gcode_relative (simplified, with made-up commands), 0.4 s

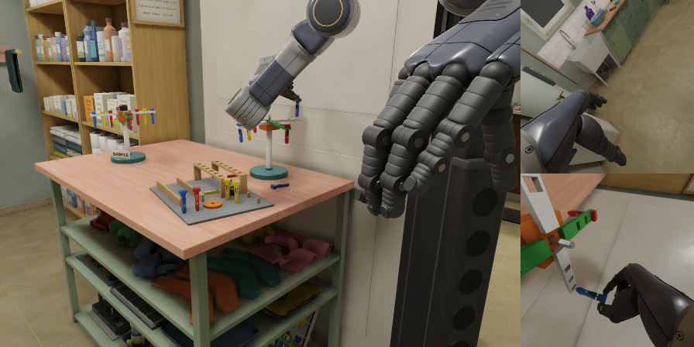R -30 -725 1081, -84 -19 -51, 22 -97 0, 9, tips 15 29 125, 16 61 126, 6 44 69, -10 41 61, -22 40 55. L 284 405 1130, 0 0 -100, -100 0 0, 96, tips 15 12 123, 21 -106 124, 4 -106 125, -13 -107 122, -28 -104 102. Base. Camera 486 626 1215, -26 -92 -28, -96 27 0

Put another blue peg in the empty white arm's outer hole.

T1 G91 G1 X2.1 Y0.2 Z-8.5 A-0.6 B-0.2 C0.5 S0.0
